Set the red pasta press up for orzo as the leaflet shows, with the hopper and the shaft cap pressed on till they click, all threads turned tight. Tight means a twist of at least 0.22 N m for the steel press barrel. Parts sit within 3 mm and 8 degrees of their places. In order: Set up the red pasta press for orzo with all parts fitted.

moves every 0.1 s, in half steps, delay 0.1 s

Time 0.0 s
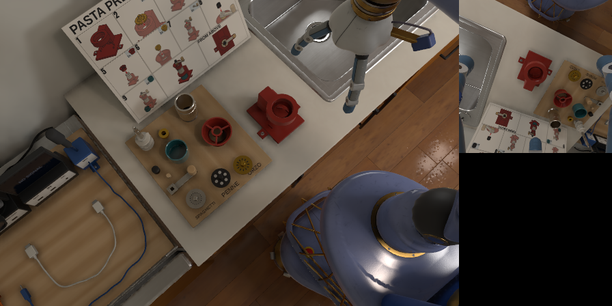C573 R551632330500600500420500440142t500418647i571541647m429541647e606586273

hold
B500502500
B499508500
B499515500
B498523501
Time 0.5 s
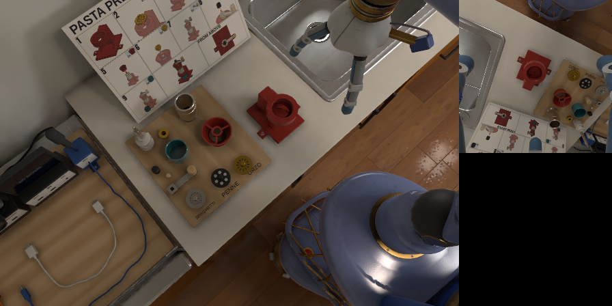C573 R549632328500600500420500440142t500418647i571541647m429541647e604586271

B498530501
B497536501
B496541501
B496544501
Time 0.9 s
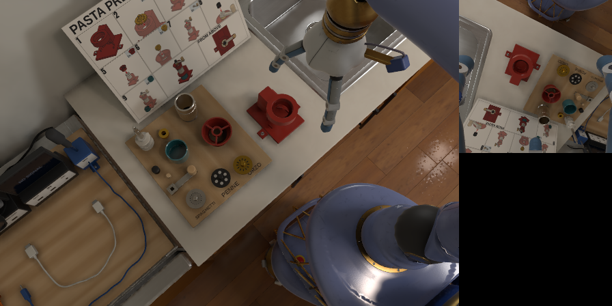C573 R536632316500600500420500440142t500418647i571541647m429541647e593586261

B496547501
B496549501
B496549501
B496547501
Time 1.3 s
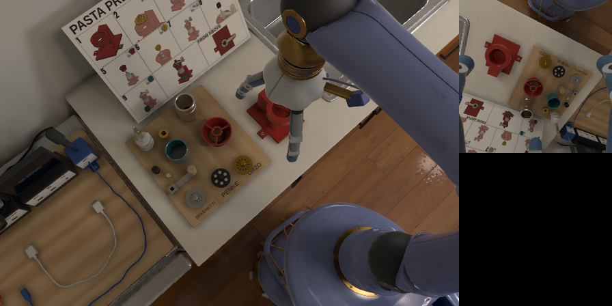C573 R522632304500600500420500440142t500418647i571541647m429541647e577586248

B497544500
B497540500
B497534501
B498528501
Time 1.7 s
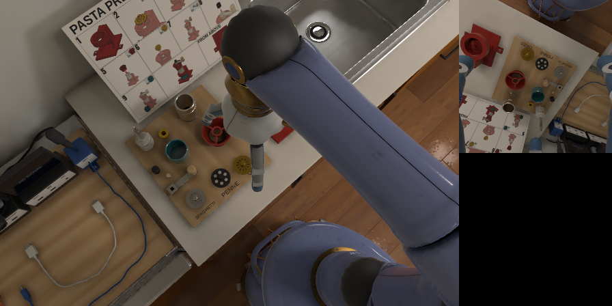C573 R509632293500600500420500440142t500418647i571541647m429541647e565586237

B498521501
B499514500
hold
hold
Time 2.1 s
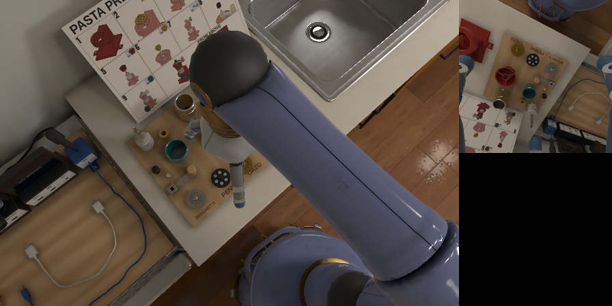C573 R504632289500600500420500440142t500418647i571541647m429541647e560586233

hold
hold
hold
hold
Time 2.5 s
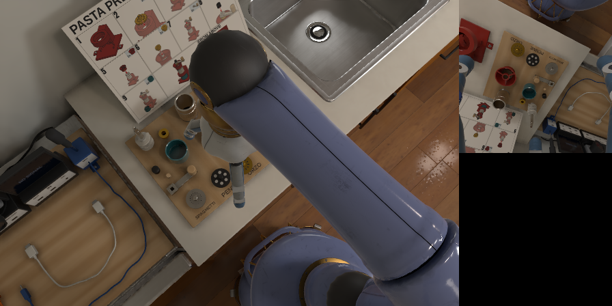C573 R504632289500600500420500440142t500418647i571541647m429541647e560586233

R503526508t500503500i498499500m502499500
R505558515500498500500t500508500i493496500m507496500
R508588524500496500500t500512500i490494500m510494500
R511606529t500511500i491495500m509495500
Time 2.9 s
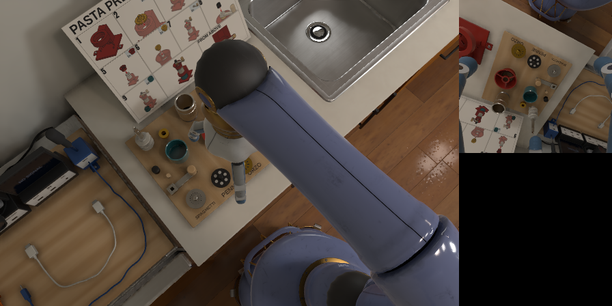C573 R505646293500600499421500438128t500428647i562536647m438536647e560586233

R512614531501498501500t500508500i491495500m509495500
R512618531501496501500t500506500i491495500m509495500
R512620531t500505500i491495500m509495500
R511620532501496499500t500505500i491495500m509495500
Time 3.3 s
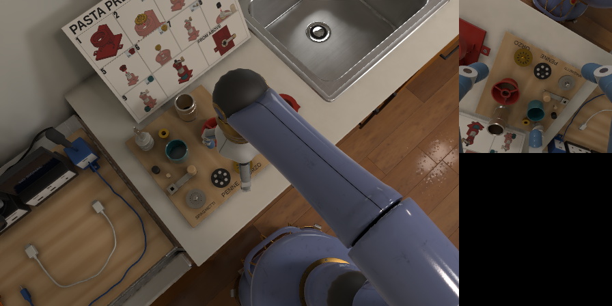C573 R507668298500600499423499437109t500436647i553531647m447531647e555587236

R511618532503496500500t500506500i491495500m509495500
R512610531501496501500t500507500i491494500m509494500
R511588524501498501500t500508500i490494500m510494500
R506564517t500508500i490494500m510494500
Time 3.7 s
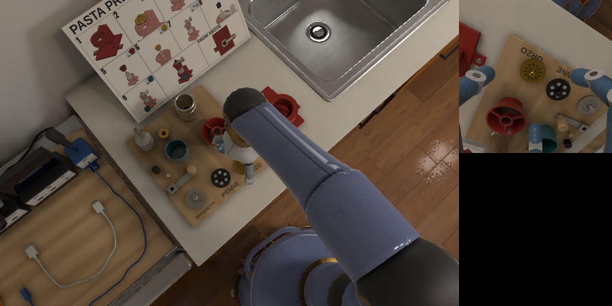C573 R509691304500600499424499434087t500444647i543524647m457524647e546589244

R503534508t500508500i490494500m510494500
Rt500508500i489494500m511494500
Rt500509500i489494500m511494500
Rt500512499i489494499m511494499
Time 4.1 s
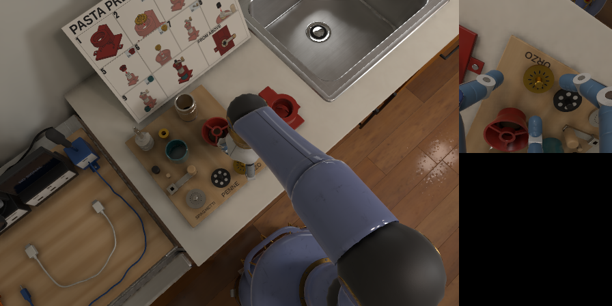C573 R510695305500600500424500435062t500454647i530517647m470517647e544590246

Rt500512499i488493499m512493499
Rt500512500i495497500m505497500
Rt500512500i496498500m504498500
Rt500511500i497498500m503498500
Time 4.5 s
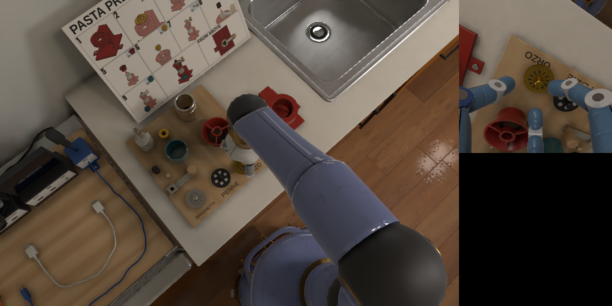C573 R510695305500600500424500435038t500469647i521512647m478512647e544590246

Rt500502500i496498499m504498499
Rt500510496i483490493m517490493
Rt500504500i499499500m501499500
hold
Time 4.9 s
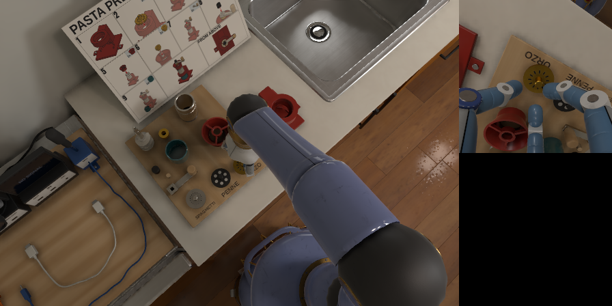C573 R510695305500600500424500435015t500479645i511506643m489506643e544590246

Rt500499502i506503503m494503503
Rt500501501i504502502m496502502
R499504499t500501500
R496522496i501501500m499501500
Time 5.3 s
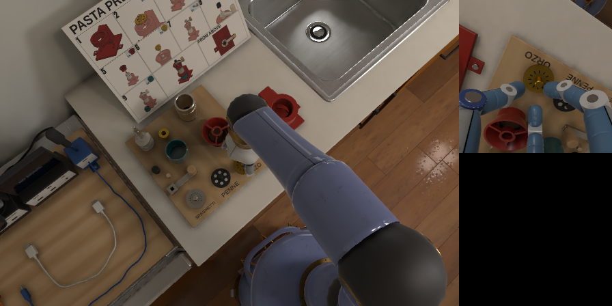C573 R510696305500600500424500435025t500479647i518510647m482510647e544590246

R491544495t500503500i497499500m503499500
R493552496t500505500i495497500m505497500
R497546497
R499526499t500505500i495497500m505497500
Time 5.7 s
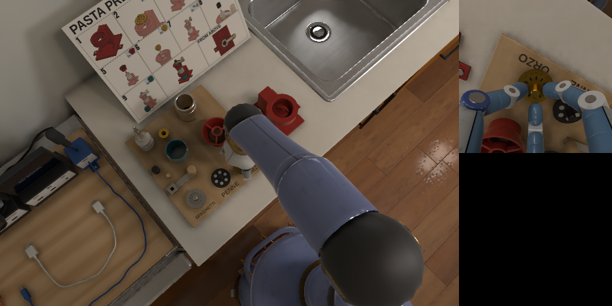C573 R508705304500600500424500434017t500483646i514508647m486508647e539592249

Rt500505500i495497499m505497499
Rt500505500i495497499m505497499
Rt500503500i495497500m505497500
Rt500503498i497498498m504498498
Rt500509495i489494493m511494493
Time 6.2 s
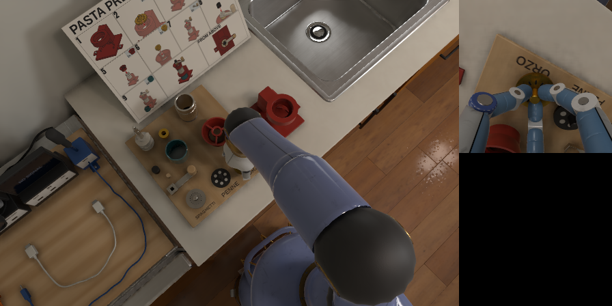C573 R508706304500600500424500435009t500487647i510506647m489506648e539592250

Rt500515492i483490488m518490487
Rt500516491i481489486m520489486
R501494501t500512493i485492490m515491490
R506472505500498500500t500510495i487493492m513492492
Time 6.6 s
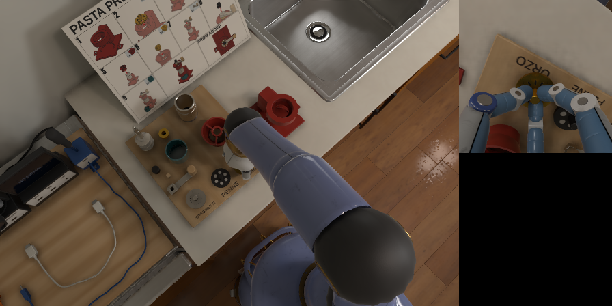C573 R508706304500600500424500435006t500488646i509505646m491506646e539592249

R512446514
R527430536500496500500
R545424561500494500500t500512494i485492491m515490491
R558424576500492500500t500514493i483491489m516489489
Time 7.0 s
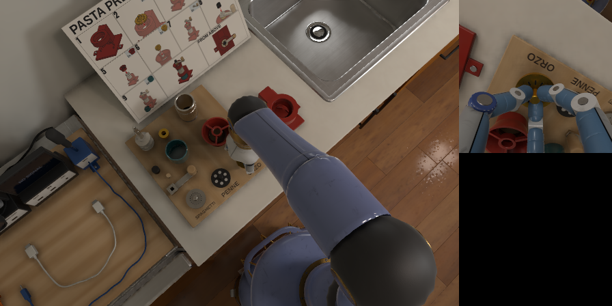C573 R514693312500600500426500432006t500488646i509505646m491506646e544590248

R562430580501492499500t500515492i481490488m518488487
R565456586501492499500e488512536
R567484590500490497500
R558500576501492499500
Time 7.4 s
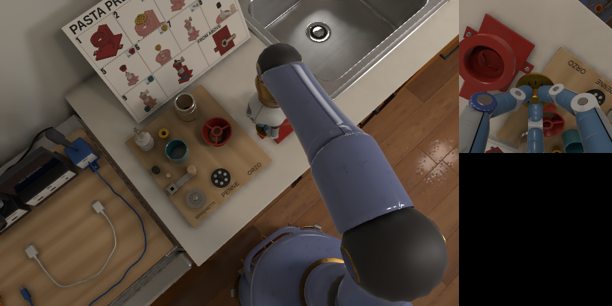C573 R525683327500600500430500428006t500488646i509505646m491505646e543593255

R544502555500494500500
R524500527
hold
hold
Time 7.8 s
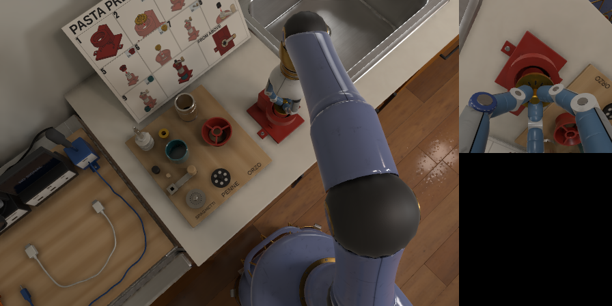C573 R533683337500600499433499426006t500488646i509505646m490505646e543595261

R499500499503500500500
R500500500
hold
R500500500
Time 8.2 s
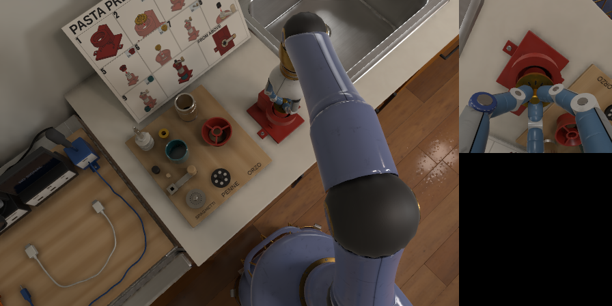C573 R533683337500600500433500426006t500488646i509505646m490505646e543595261

R500516500500502500500
R499530501
R499532501500502500500
R500526500
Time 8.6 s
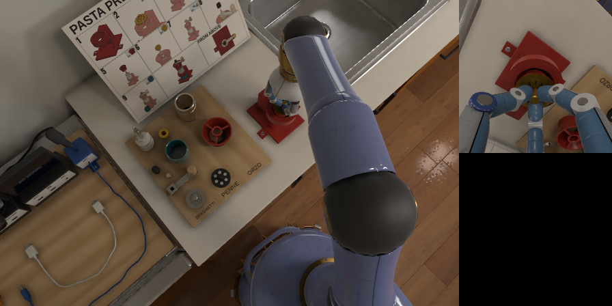C573 R533688338500600500432500426006t500488646i509505646m490505646e542596262

R500522500
R500520500
R500514500i482489488
hold
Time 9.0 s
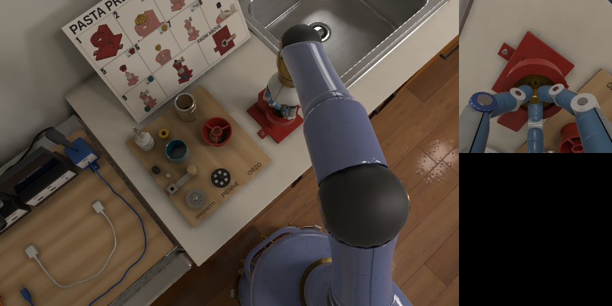C573 R533693338500600500432500427006t500488646i509505646m491505646e541597264

hold
Rt500511494i486492491m514491491
R500498500t500504498i495497497m505497497
Rt500499500i501500500m499500500
R500494500t500499500i501501500m499501500
R499474499t500498500i501501500m499501500
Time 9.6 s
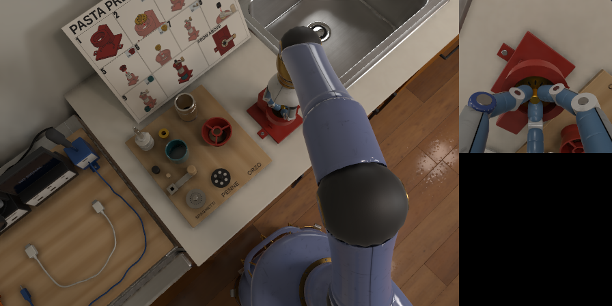C573 R533692338500600500432500427010t500486647i511506646m489506647e541596264

R494452500t500501499i499500499m501499499
R473450502t500498500i502501500m497501500
R448460503t500491500i508505500m492505500
R418478506t500485501i513508501m487508501
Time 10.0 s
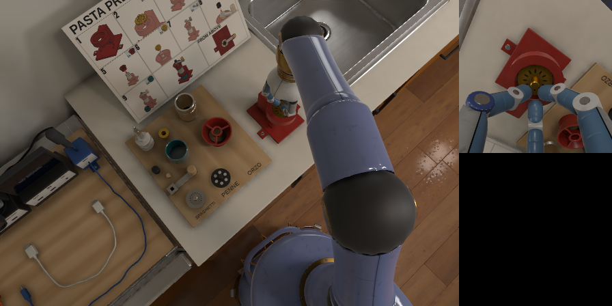C573 R527683338500600501432501427015t500484646i513507646m487507646e541595261

R397494508t500482500i516510500m484509500
R384504510t500482500i517510500m483510500
R380504508t500487500i514508500m487508500e441534522
R379504507
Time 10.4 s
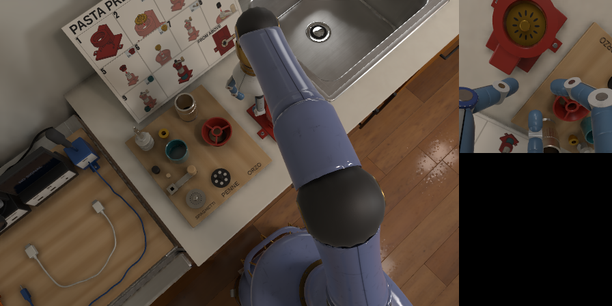C573 R504682339501600500432501427057t500462647i531518646m469518647e531601265

R379504507t500497500m496502500
R384504507
R393504506
R415502506
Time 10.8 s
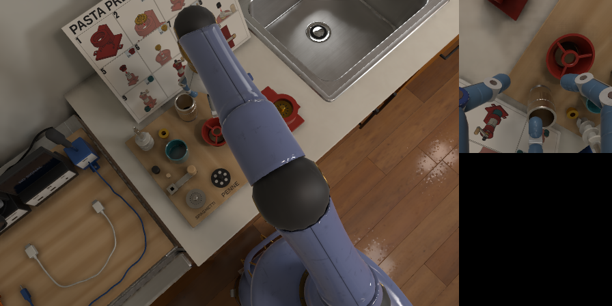C573 R479683341501600500432501427065t500459647i535521646m465520647e519611271

R438502505
R468500503
hold
R500500500499500501500
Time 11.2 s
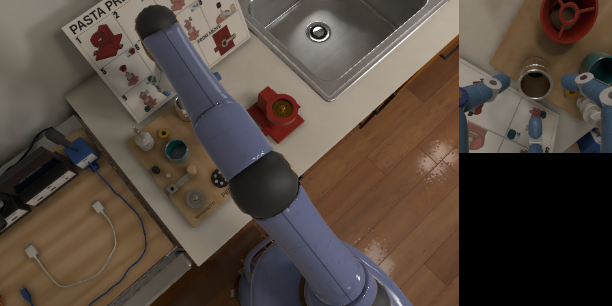C573 R471683341501600500432501427065t500459647i535521646m465520647e515616273

hold
hold
R499526501501500501500
R499552501t500503500i498499500m502499500
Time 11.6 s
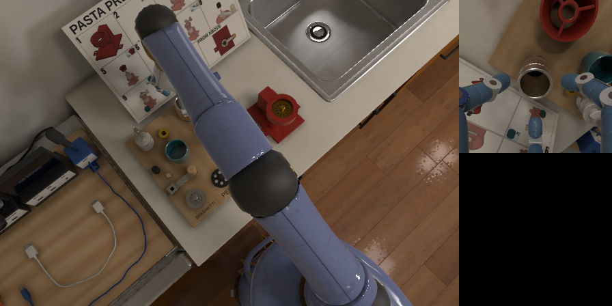C573 R471684341500600500432500427065t500459647i535521646m465520647e515617274

R499564501t500505500i496497500m504498500
R500554500t500505500
R500532500t500505500i496497500m504498500
R500512500t500505500i496498500m504497500
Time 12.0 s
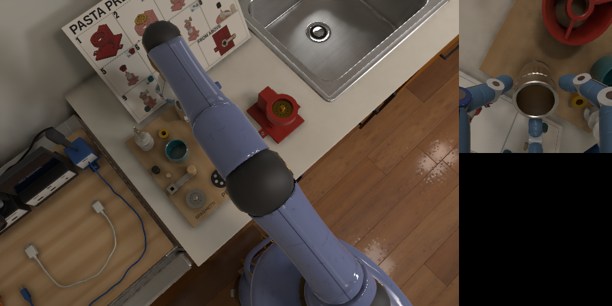C573 R471696341500600500432500427056t500465647i531518646m468518647e514618274

Rt500505500i496498500m504497500
Rt500505500i496498500m504498500
Rt500501500i496498500m501499500
Rt500501500i499500500
Rt500512496i486492495m515491495
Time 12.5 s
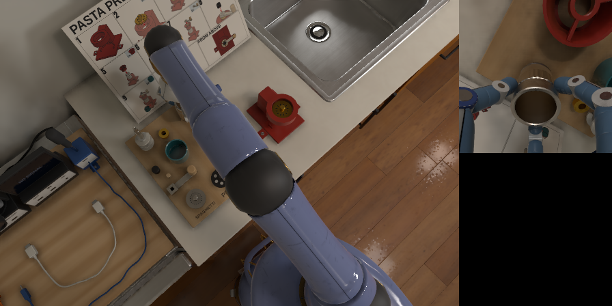C573 R471696341500600500432500427046t500470646i526515646m473516647e514618274

Rt500524490i473484486m529484486
Rt500531485i465479478m537479477
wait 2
Rm535478478
R500496500
R499496499
hold
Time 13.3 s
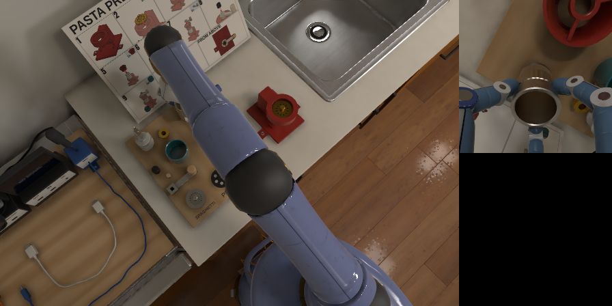C573 R470696342500600500432500427044t500470646i526515646m473516646e514618274

hold
hold
R506472500500498500500
R514446500500494500500e510482490
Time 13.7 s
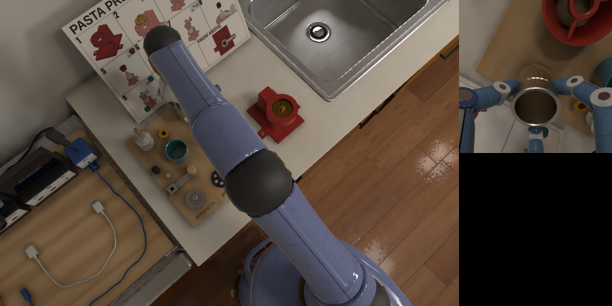C573 R471695341500600500432500426044t500470646i526515646m473516646e514618274

R539432496500482500500e525466482
R565430495500470500500i467482479m534476477
R592436495500460500500
R604448494500452500500i467484480m532473477
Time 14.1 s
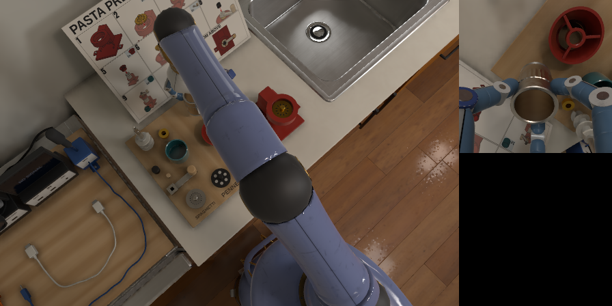C573 R486680341499600501452500412044t500470646i525513645m474519646e522608270

R612458492499448499500
R616464490499446499500
R617470492499446499500
R614478492500448497500i469484481m533473477
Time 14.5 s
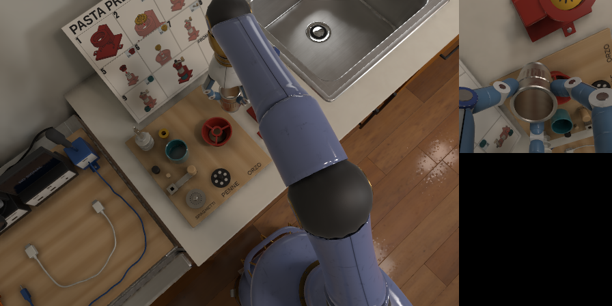C573 R507674339499600500485500401044t500470646i523514645m473518646e537598265

R590488494500460497500
R565494495499470499500
R549500497499476499500
R549502497499478499500i470484482m534472477e551490504
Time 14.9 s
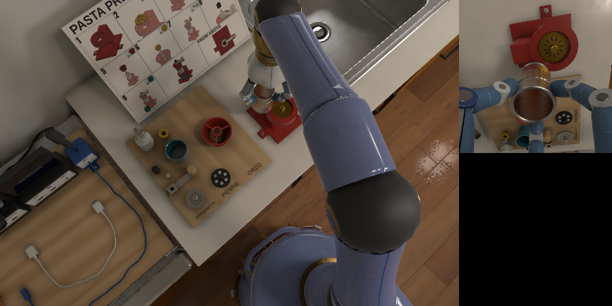C573 R524673338500600500512500401044t500470646i523514645m472517646e544595262

R551504495500478500500e582492511
R552502497500478500500e597496514
R538498497500482500500e575500510
R517496499e538500506
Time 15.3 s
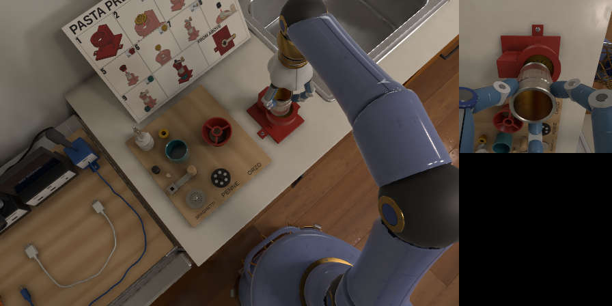C573 R533674338500600500525500403044t500470646i522515645m471516647e561594264

Ri472483483m535473476
hold
hold
hold
R504504501499500504500i473483484e513504504
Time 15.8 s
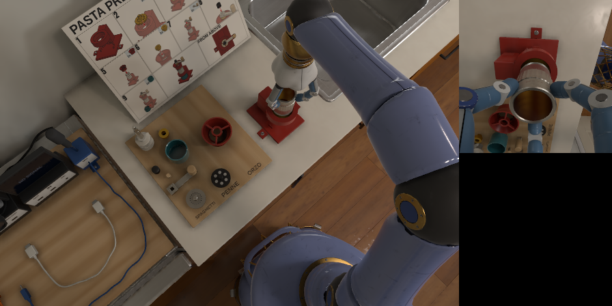C573 R533674338500600500526500403044t500470646i521515645m470516647e563594264

R506512503499500507500e523506508
R506516503e519504506
R501514499500500503500
R499508499i474483485
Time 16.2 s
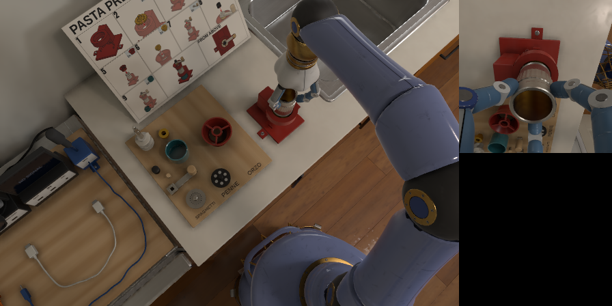C573 R534677338497600499526500403044t500470646i522515645m471516647e566595266

R500500500
hold
hold
R500498500500534500500
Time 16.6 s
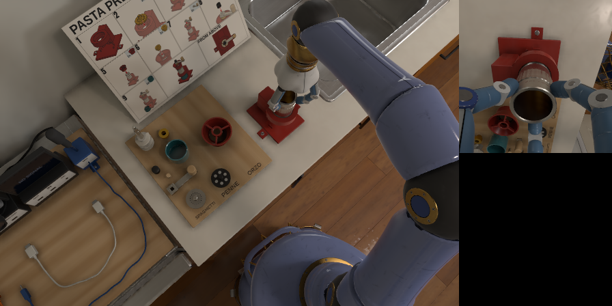C573 R534678338497600499526500403044t500470646i522515645m471516647e566595266

R500500497500568500500t499530486i475483485
R500500497500596500500
R500500497500610500500
R497500497500616500500
